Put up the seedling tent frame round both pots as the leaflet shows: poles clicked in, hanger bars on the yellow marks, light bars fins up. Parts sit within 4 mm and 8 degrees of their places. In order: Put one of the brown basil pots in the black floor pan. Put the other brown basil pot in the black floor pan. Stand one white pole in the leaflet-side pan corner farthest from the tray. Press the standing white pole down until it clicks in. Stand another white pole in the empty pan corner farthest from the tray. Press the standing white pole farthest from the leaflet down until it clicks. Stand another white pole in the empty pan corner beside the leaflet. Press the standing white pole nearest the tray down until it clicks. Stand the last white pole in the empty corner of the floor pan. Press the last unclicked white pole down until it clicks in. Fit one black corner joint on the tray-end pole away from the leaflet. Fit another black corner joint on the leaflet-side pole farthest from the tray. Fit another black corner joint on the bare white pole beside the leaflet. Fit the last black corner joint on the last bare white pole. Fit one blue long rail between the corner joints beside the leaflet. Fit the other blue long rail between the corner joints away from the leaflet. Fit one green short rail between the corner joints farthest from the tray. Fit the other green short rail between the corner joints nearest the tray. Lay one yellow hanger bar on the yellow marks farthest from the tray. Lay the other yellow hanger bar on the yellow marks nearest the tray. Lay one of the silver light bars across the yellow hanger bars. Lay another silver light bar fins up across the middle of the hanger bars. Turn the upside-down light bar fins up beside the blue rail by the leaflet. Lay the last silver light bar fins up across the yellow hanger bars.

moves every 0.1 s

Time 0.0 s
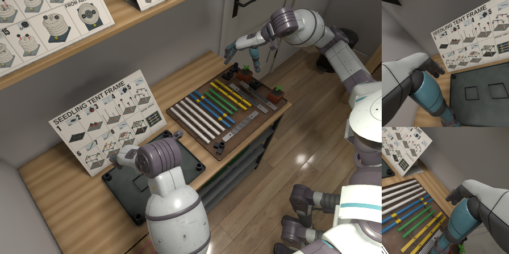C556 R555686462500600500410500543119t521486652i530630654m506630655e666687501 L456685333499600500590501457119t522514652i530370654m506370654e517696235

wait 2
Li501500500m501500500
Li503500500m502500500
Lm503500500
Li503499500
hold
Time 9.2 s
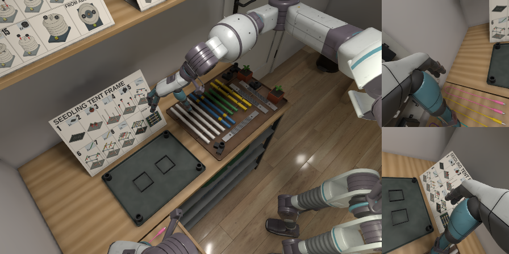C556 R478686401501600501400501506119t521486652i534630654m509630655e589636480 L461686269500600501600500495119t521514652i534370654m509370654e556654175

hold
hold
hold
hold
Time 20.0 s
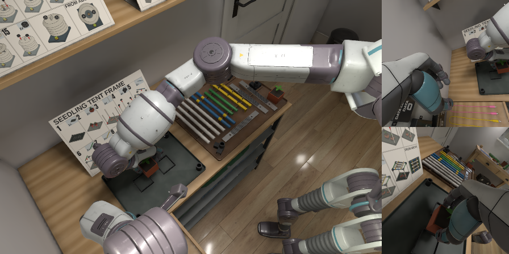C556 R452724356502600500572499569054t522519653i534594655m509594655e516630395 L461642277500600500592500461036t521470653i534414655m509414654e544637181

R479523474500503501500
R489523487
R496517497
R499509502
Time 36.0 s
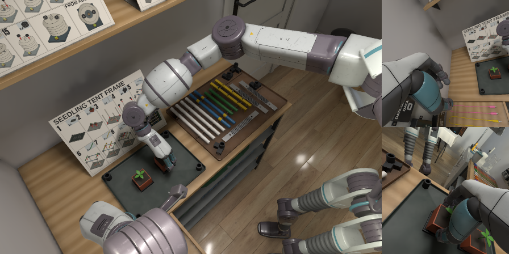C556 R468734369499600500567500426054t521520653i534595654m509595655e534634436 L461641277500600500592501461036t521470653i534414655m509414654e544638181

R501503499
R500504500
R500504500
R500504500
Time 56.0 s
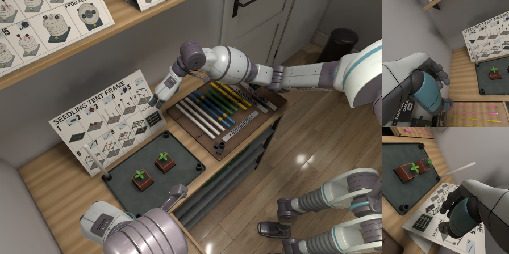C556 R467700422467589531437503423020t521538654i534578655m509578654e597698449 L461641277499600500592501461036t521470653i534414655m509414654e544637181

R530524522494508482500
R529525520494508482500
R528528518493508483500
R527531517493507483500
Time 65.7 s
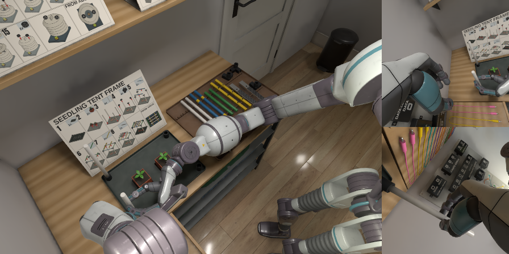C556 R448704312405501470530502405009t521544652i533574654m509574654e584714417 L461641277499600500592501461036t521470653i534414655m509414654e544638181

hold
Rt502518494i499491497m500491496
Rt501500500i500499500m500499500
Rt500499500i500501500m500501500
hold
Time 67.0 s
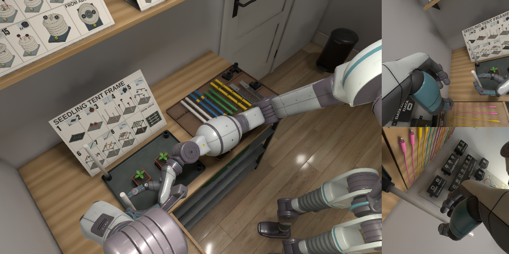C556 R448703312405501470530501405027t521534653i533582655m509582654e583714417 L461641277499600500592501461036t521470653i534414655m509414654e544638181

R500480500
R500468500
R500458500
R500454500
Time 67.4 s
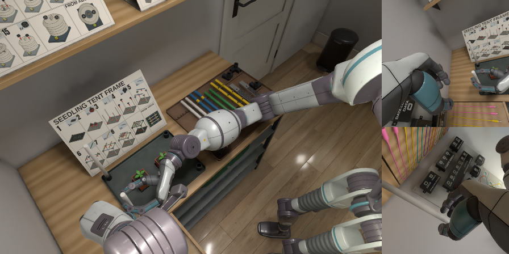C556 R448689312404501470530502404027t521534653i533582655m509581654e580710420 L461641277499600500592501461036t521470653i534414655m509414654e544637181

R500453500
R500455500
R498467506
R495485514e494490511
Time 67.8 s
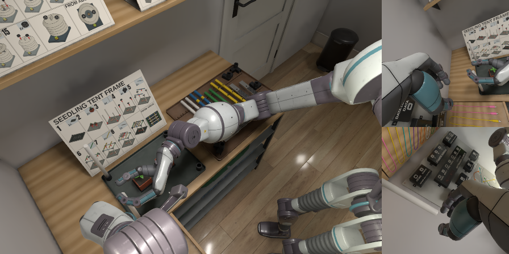C556 R448673314404501471530502404027t521534653i533582655m509581654e575708419 L461641276499600500592501461036t521470653i534414655m509414654e544637181

R494501517
R496508511
R498511504
R499512500
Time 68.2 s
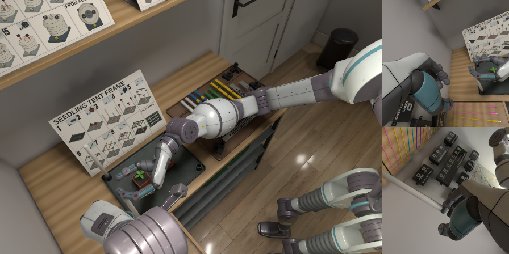C556 R446675318404501470530501404026t521534653i533581655m509581654e575706423 L461641277499600500592501461036t521470653i534414655m509414654e544638181

R500513499
R500515500
R499515500i502501500
hold
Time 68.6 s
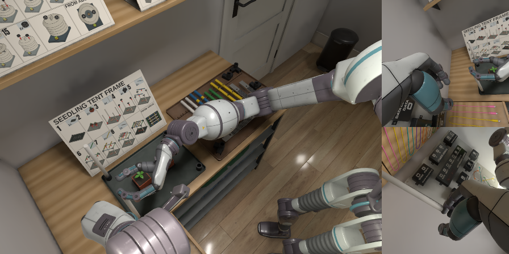C556 R447676318404500471529500404026t521534653i531581654m509581654e576706423 L462641277499600500592501461036t521470653i534414655m509414654e544637181

Ri504501500
hold
Ri505501500
R499510500
R499504500
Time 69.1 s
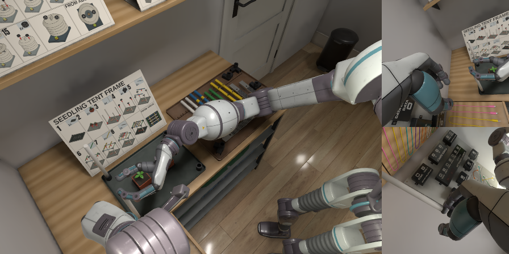C556 R447676318404500471529499404026t521534653i532581654m509581654e576706423 L462642277499600500592501461036t521470653i534414655m509414654e544638181

R500496501t501503500i503499500m500497500
R501486503i501500500m500498500
R506481514501501499500t502515497i499494499m500493498
R513481530500503497500t503527491i497487496m499488495e512492522
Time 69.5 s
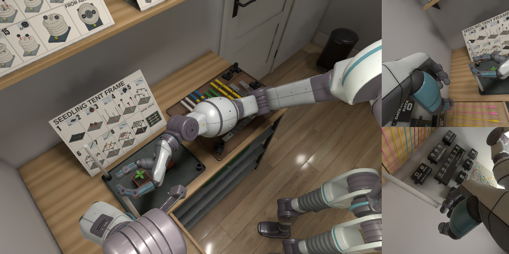C556 R447671320404502471529500404020t522539653i534580654m509579654e575705424 L460642276500600500592501461036t521470653i534414655m509414654e544638181

R520491541499505493500t503531488i498484495m499485493e522495527
R522497545498507489500t499490503i501502501m500504502
R520504544497509486500
R517506541497510485500
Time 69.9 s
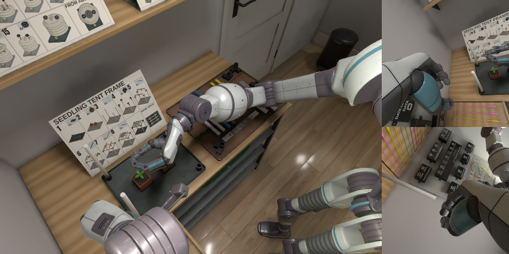C556 R455669336403512479521495402000t523553649i533573653m508572652e586705434 L461641277499600500592501460036t521470653i534414655m509414654e544638181

R517508539498510484500i500503501e523503510
R517508539498511484500e521501511
R517509539497511484500e519500511
R517511539497511483500e518499511
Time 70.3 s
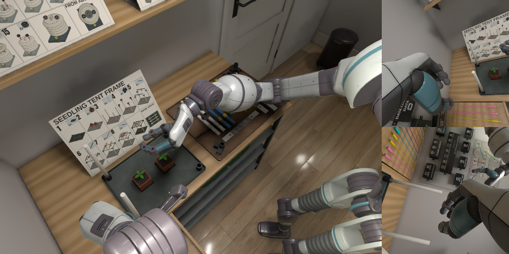C556 R463674355407536494502488401020t522538653i534578654m509578654e595706439 L461641276499600501592501461036t521470653i534414655m509414654e544637181

R516511539497510483500
R515510539497510484500
R515513539498511484500
R515513539498511484500e513492515
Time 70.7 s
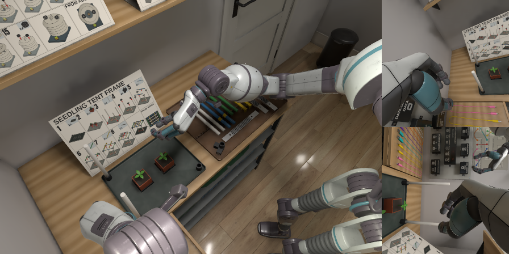C556 R471679373418557505484486402020t522538653i533578654m509578654e602704444 L461641277499600500592501461036t521470653i534414655m509414654e544638181

R515513538498510484500e512490517
R515514538497510483500e511489516
R514515538497510483500e510489515
R514515538498510484500
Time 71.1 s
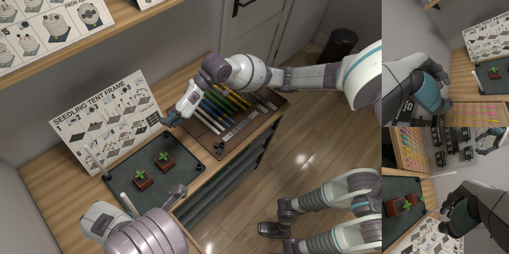C556 R478685389434574513467487406020t522538653i533578654m509578654e607699451 L461641277499600500592501461036t521470653i534414655m509414654e544637181

R514517538498510484500
R514518537498511484500
R513519538498511483500
R512520537498510483500
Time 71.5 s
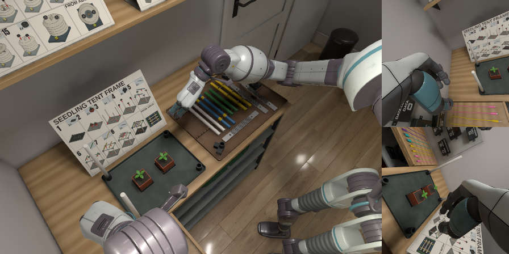C556 R485693405456588518451493413020t522538653i533578654m509578654e612695456 L461641277499600500592501461036t521470653i534414655m509414654e544638181

R512521537498510484500
R513523536498510484500
R512524535498510484500
R511525535498510484500
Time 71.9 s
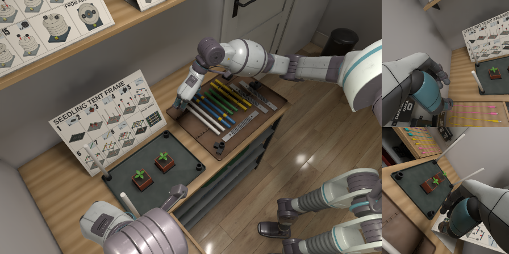C556 R491703421480596519439503421020t522538653i533578654m509578654e615691461 L461641277499600500592501461036t521470653i534414655m509414654e544638181

R511527533498510483500
R510530532498510483500
R509535531499509485500
R509541529499509487500
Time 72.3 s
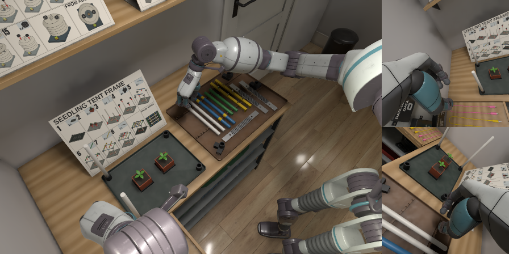C556 R497716434505598517431516430020t522538653i533578654m509578654e615689463 L461641277499600500592501461036t521470653i534414655m509414654e544637181

R508543523499507490500
R506543515499504493500
R503537507
R501526502
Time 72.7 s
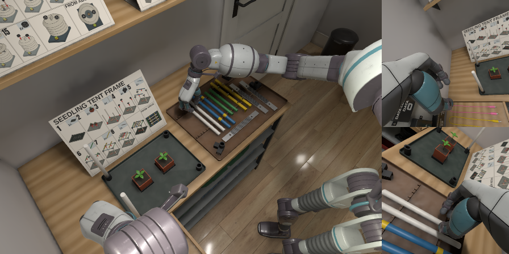C556 R500731441517597514428523434020t522538653i533578654m509578654e617691461 L461641277499600500592501461036t521470653i534414655m509414654e544638181

R500514500
hold
hold
hold
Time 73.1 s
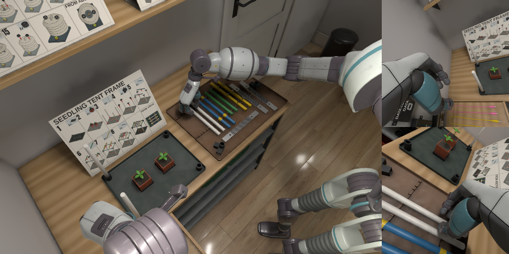C556 R500737441517597515428523434020t522538653i533578654m509578654e617692460 L461641277499600500592501461036t521470653i534414655m509414654e544637181

R500503500
R500508501
R500514501
R500517500
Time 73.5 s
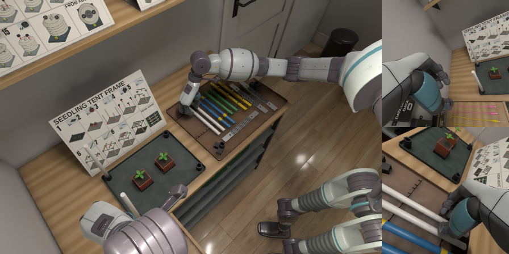C556 R500740442517597515428523434020t522538653i533578654m509578654e618693460 L461641277499600500592501461036t521470653i534414655m509414654e544638181

R501515500
R500510500
R500506501
Rt499498500
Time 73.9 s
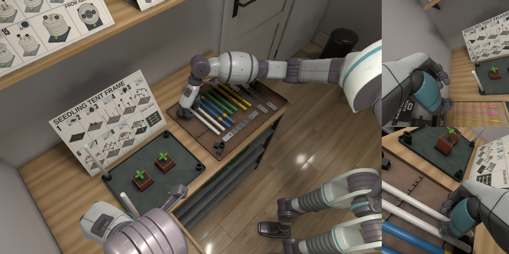C556 R500744441517597515428523434018t522540653i533578654m509578654e618694458 L461641276499600500592501461036t521470653i534414655m509414654e544637181

R501502501t499497500
R501502501500500499500t499498500i500499500m500498500
Ri500496500m500495500
Rt500497501
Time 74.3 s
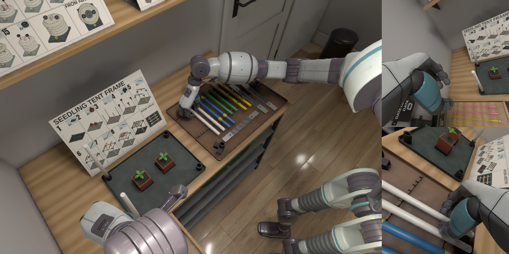C556 R500744441518597515428523434016t522540652i533576654m509577655e618694458 L461641276500600500592501461036t521470653i534414655m509414654e544638181

Ri500496500m500495500
Ri500496500m501500500
Rt500498500i500501500m500499499
Rt501512497i499495498m500494497
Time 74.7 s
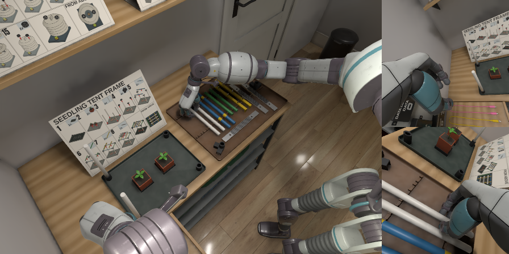C556 R500744441518597515428523434014t522540653i534573655m509574655e617694458 L461641276500600500592501461036t521470653i534414655m509414654e544638181

Rt503525491i498489495m499487494
R501501501t504535485i497483493m498482491
Rt504533486m498483492
hold
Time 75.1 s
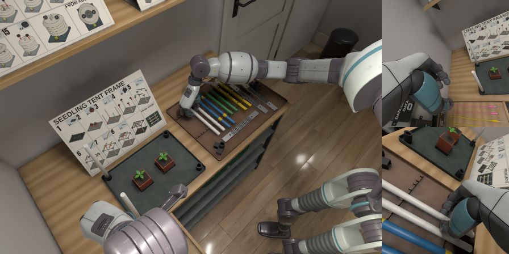C556 R500744441518597515428523434009t521543652i533573654m508573654e618694459 L461641277499600500592501461036t521470653i534414655m509414654e544638181

Ri498483494
hold
R500499500
R500494500
R500488500
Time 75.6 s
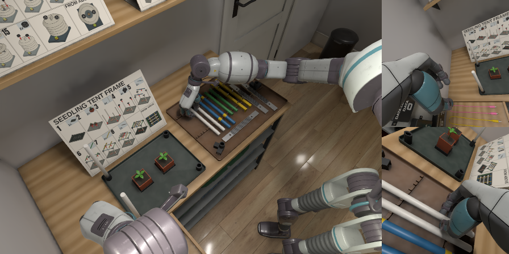C556 R500744441518597515428523434009t522543652i534572654m508573654e618694459 L461641277499600500592501461036t521470653i534414655m509414654e544638181

R500481500
R500475499501500501500
R500469497503498505500
R499466494504496509500
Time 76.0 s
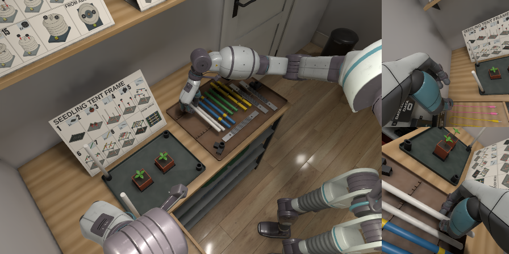C556 R500733441514597517428522434009t522543652i534572654m508572654e618691462 L461641277499600500592501461036t521470653i534414655m509414654e544637181

R499468492506495512500
R499473490507494515500
R499477488508494516500
R499478488508494516500
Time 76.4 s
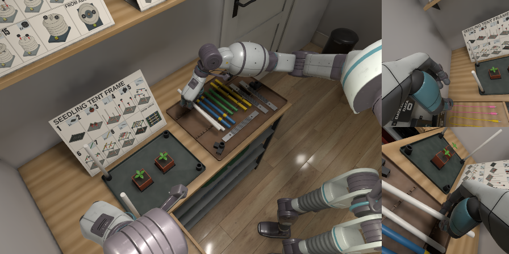C556 R498721438493596528430515430009t522543652i534572654m508572654e625689464 L461641277500600500592501461036t521470653i534414655m509414654e544638181

R497479487508494516500
R497481485508493516500
R496482484508493516500
R495482484507493516500
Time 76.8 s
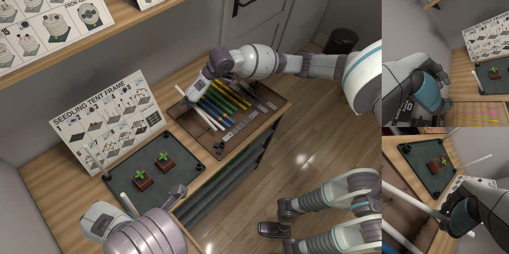C556 R496713432468587537434508425009t522543652i534572654m508572654e632690463 L461641277500600500592501461036t521470653i534414655m509414654e544638181

R495483483507494516500
R495484483508494516500
R494485483508494516500
R493486482508493516500
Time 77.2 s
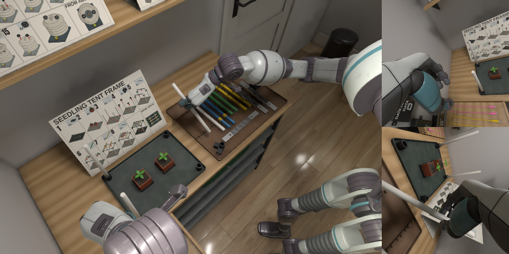C556 R492705425446573542440502420009t522543652i534572654m508572654e637695459 L461641277500600500592501461036t521470653i534414655m509414654e544638181

R493486482508493516500e510508492
R493487482508493516500e510508492
R492487483508494516500e509509490
R491488483508494516500e507510489
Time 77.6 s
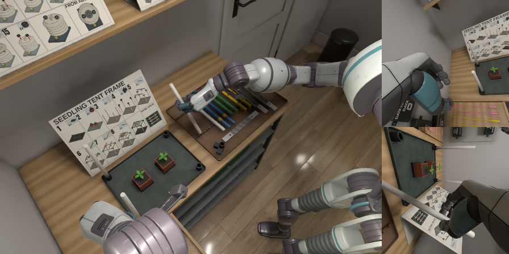C556 R488699418427553544448499415009t522543652i534572654m508572654e641699455 L461641277500600500592501461036t521470653i534414655m509414654e544638181

R490489482508493516500
R490491482508493516500e506516483
R488489483508493517500e503519479
R487491484508493517500e501518479
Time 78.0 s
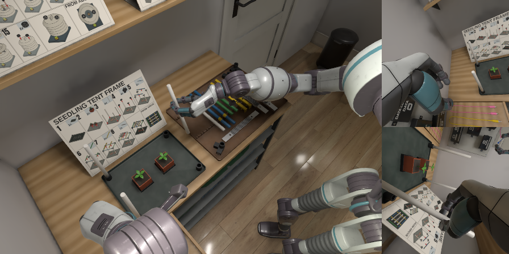C556 R483693410413529541457498410009t522543652i534572654m508572654e642705448 L461641277499600500592501461036t521470653i534414655m509414654e544637181

R484492485508494516500e497514484
R480493488508494516500e492508491
R475500497507495513500e487502498
R473508506505496510500t503532486i497482492e484498505
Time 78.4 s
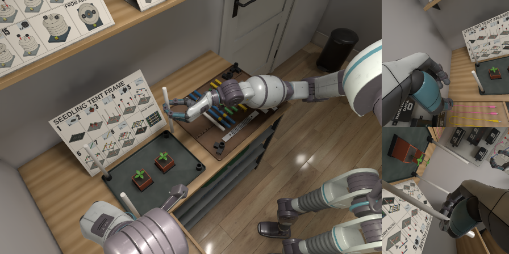C556 R474690406406505535465500406009t522543652i534572654m508572654e639709443 L461641276499600500592501461036t521470653i534414655m509414654e544637181

R481512506e489496506
R493515503e498497504
R500508500e502498502
R502504500e502499501
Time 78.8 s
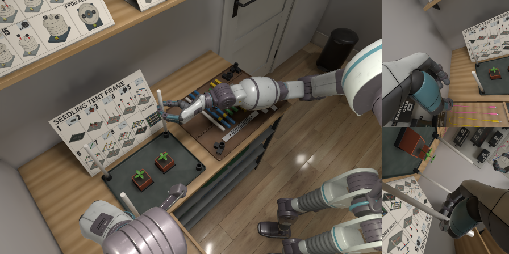C556 R469694407406500533467500406009t521542652i534572654m508572654e636708445 L461641277499600500592501461036t521470653i534414655m509414654e544637181

Re501500501
hold
Rt505533486i496485494
R499500500499500501500
